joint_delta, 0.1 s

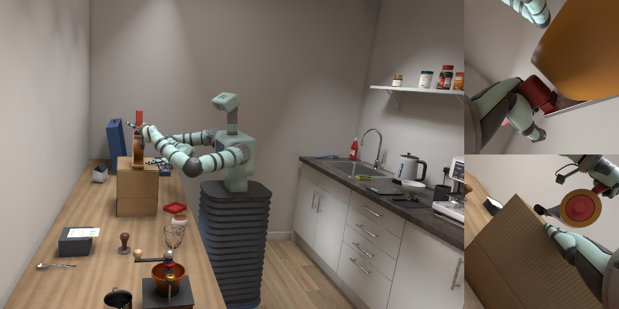R joints 76 39 -74 134 51 -115 127, 432 -1 202, 43 13 -89, 86 24 45, 27, tips 47 87 62, 23 122 79, 4 131 83. L joints 75 46 -41 92 132 -25 -117, 592 -5 458, 83 -56 3, 56 81 -18, 6, tips -12 -8 100, 15 -26 67, 4 -27 66. Torso joints 266. Base. Camera 634 1809 733, -31 -92 -21, -95 30 9

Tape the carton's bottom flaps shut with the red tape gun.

R499499498492512509493485t500500501i500493508m500490510 L456466545502515517449501t501500500i501499496m500499493 T501 B500500500
